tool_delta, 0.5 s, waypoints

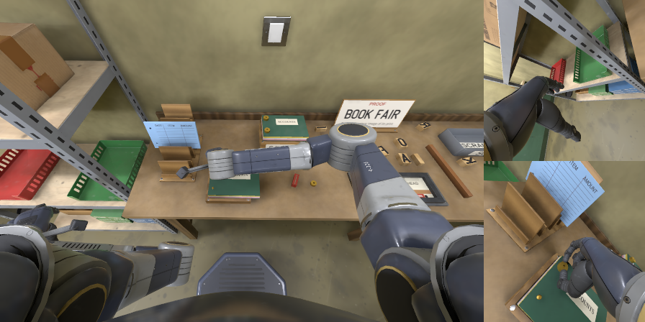R -97 571 341, -1 100 0, -29 -1 96, 7, tips 16 31 107, 21 62 109, 7 45 63, -10 43 56, -22 41 51. L -542 543 124, -34 94 -6, 51 13 -85, 96, tips 15 12 123, 21 -106 124, 4 -106 125, -13 -107 122, -28 -104 102. Base. Head 0 56. Camera 627, 0 83 56, 100 0 0

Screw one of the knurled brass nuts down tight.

R499500502501499501505t499496500i500504500m500500500r500500500l501499500 L500500500 B500500500
